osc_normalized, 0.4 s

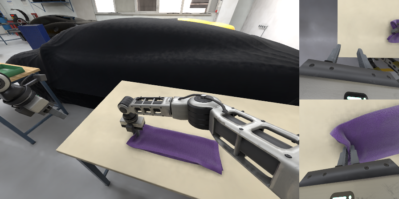R 449 47 207, -4 -11 -99, -32 -94 12, 9. L 451 366 385, 30 -17 -94, -48 -88 0, 50. Base. Head -3 40. Camera 124 -5 720, 76 -5 -64, -6 -100 0

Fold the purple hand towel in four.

[0.002, -0.001, 0.027, -0.001, -0.003, -0.012, 0.92, 0.000, 0.000, 0.000, 0.000, 0.000, 0.000, 0.09, 0.000, 0.000, 0.000, 0.000, 0.000]
